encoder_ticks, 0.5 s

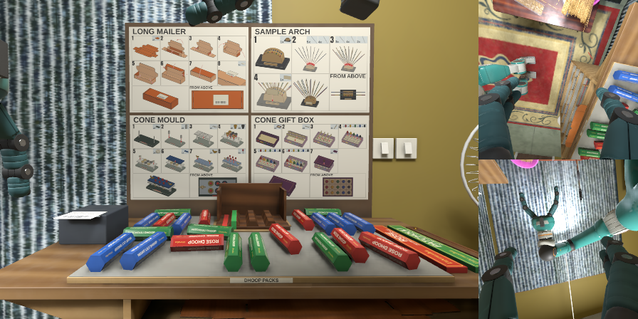R joints 133 90 -90 130 -6 31 31, 355 -11 384, -5 95 -31, -100 -2 8, 126, tips 0 -75 146, 12 74 147, -12 74 147. L joints 126 80 -89 124 -70 83 68, 403 198 190, 0 0 -100, 100 -1 0, 120, tips 0 69 145, 12 -67 147, -12 -67 147. Torso joints 421. Base. Head -9 1. Camera 191 -14 224, 99 -16 -2, -16 -99 0
3559,3071,1019,3524,1983,2396,2397,126,0,-75,146,12,74,147,-12,74,147,3482,2958,1037,3459,1251,2996,2824,120,0,69,145,12,-67,147,-12,-67,147,421,0,0,2048,1944,2061

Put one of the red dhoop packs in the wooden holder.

3530,3017,1016,3492,1656,2661,2587,126,0,-75,146,12,74,147,-12,74,147,3480,2957,1035,3459,1250,2994,2823,120,0,69,145,12,-68,146,-12,-68,146,422,0,0,2048,1944,2061
